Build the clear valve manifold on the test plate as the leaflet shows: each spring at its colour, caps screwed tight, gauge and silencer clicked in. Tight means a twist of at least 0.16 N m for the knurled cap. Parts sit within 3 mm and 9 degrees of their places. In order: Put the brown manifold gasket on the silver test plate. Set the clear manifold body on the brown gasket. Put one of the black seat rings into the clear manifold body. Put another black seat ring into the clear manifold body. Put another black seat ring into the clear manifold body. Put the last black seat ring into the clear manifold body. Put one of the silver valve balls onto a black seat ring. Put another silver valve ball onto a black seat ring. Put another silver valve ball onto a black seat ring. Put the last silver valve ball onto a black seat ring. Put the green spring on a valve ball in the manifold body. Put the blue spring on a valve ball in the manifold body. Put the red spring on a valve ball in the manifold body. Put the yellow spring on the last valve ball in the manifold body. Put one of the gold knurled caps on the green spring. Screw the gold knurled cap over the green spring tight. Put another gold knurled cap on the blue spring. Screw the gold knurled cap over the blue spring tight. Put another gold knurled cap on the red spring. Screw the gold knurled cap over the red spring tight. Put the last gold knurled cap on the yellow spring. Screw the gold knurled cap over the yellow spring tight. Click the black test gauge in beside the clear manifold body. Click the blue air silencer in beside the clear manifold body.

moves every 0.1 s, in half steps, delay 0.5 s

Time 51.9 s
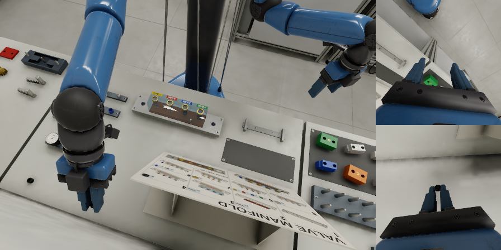C564 R454628260493581442599500488015e459575374 L616646354500600500595500531064e566610411

R530520606508500498500
R535522604508500500500
R541522601508500500500
R544522599508500500500
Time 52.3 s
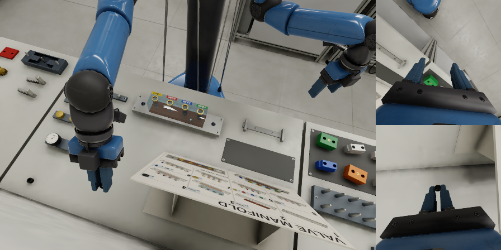C564 R457631274493583444599500488015e460588386 L616646354500600500595500531064e566610411

R552522597508500500500
R558522595508500498500
R561522592508500498500
R562522588508500500500
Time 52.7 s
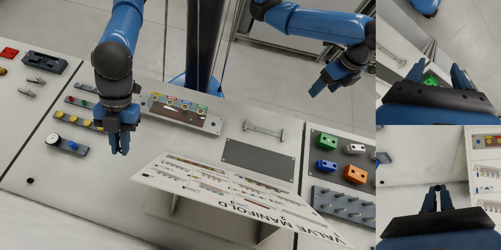C564 R464635297494585448599500488015e462601406 L616645354500600500595500531064e566610411

R557520579
R550518569506498498500
R539516553
R528514538504500499500
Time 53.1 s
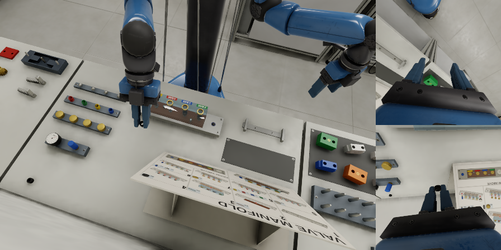C564 R475640319495588453599500488015e464607423 L616646354500600500595500531064e566610411

R516514520
R507512508
R501508502
R500502500
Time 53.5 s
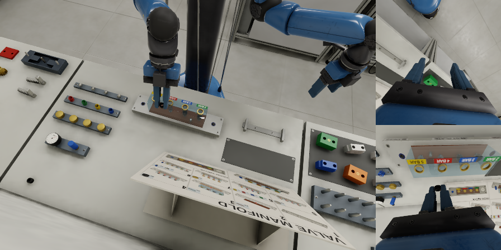C564 R487644336495590457599500489015e464609435 L616646354500600500595500531064e566610411

hold
hold
hold
R500506500
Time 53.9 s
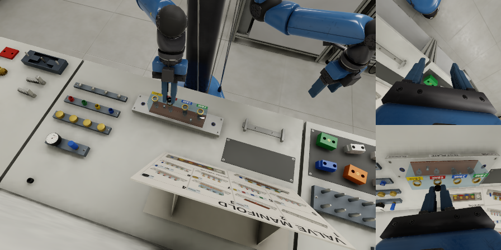C564 R491647342495591458599500489015e463610438 L616645354500600500595500531064e566610411

R500512500
R499512498
R499510498498500501500
R499504498490500501500
R500500500480500502500
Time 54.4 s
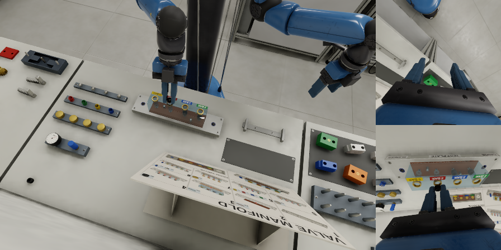C564 R491647342495591458599500489015e463610438 L616645354500600500595500531064e566610411

R500498500474500504500
R501498502476500503500
R500498500485500500500
hold
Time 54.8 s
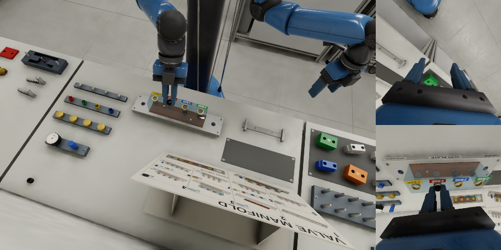C564 R491650341495590457599500488015e463610439 L616645354500600500595500531064e566610411

hold
R500500500
hold
R500500500500500500510
